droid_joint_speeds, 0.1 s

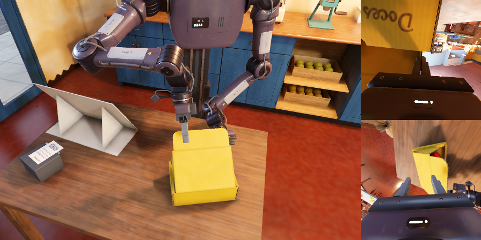R joints 53 45 -67 119 -82 -45 67, 445 -127 254, 40 7 -92, -91 12 -39, 54. L joints 3 10 -78 65 76 -2 36, 434 43 116, 100 1 -8, -1 100 -3, 2. Torso joints 892. Base. Camera 1071 -226 844, -77 10 -63, 12 99 1

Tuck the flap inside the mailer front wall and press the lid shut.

[1.19, -0.94, -1.34, -0.53, 0.02, 0.57, 0.57, 0.51, 0.00, 0.00, 0.00, 0.00, 0.00, 0.00, 0.00, 1.00, 0.000, 0.000, 0.000, 0.00]
